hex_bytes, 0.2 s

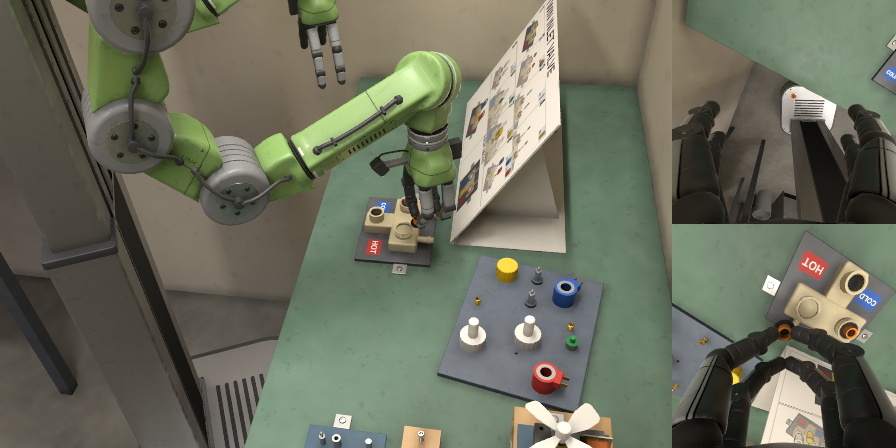R 80 814 866, 1 100 -1, -29 1 96, 10, tips 18 -12 147, 18 14 147, -18 7 146, -18 -5 146. L -90 718 1208, 0 100 0, 25 0 -97, 126, tips 18 74 147, 18 -74 147, -18 -74 147, -18 74 147. Base. Camera 908, -6 69 72, 100 9 0

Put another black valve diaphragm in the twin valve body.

88A8E885B7FB7FC997FFF800800800800800800800800800800800800800800800800800800000800800800800800800800800800800800800800800800
